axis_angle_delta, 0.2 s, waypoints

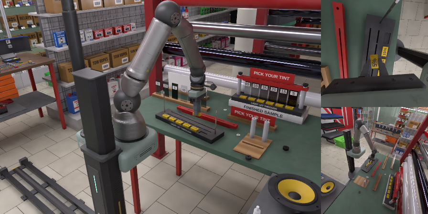R 393 -129 99, -10 -7 -99, -99 -11 11, 21. Base. Camera -654 -767 715, 69 58 -43, 63 -78 -4

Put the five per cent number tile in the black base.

position: -3.6 -4.6 -2.0; rotation: -0.09 0.09 -0.99 9.1; gripper: 0.0
